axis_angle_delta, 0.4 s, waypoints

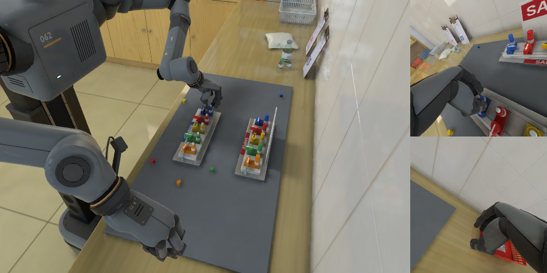R 611 -352 250, 1 1 -100, 100 3 1, 28, tips 17 24 123, 25 68 125, 6 69 124, -13 40 67. L 452 271 81, 1 -2 -100, -43 -90 1, 22, tips 17 -27 124, 25 -66 125, 6 -67 125, -13 -40 67. Base. Camera 786 -545 755, -29 66 -69, 92 40 0

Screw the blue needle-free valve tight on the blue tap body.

right position: 0.0 0.0 0.0; rotation: 0.45 0.28 0.85 0.7; gripper: 2.8; thumb: 0.0 0.0 0.0; index: 0.0 0.0 0.0; middle: 0.0 0.0 0.0; ring: 0.0 0.0 0.0
left position: 0.0 0.0 -0.4; rotation: 0.03 0.04 1.00 29.3; gripper: 2.3; thumb: 0.0 0.0 0.0; index: 0.0 0.0 0.0; middle: 0.0 0.0 0.0; ring: 0.0 0.0 0.0
base: 0.0 0.0 0.0
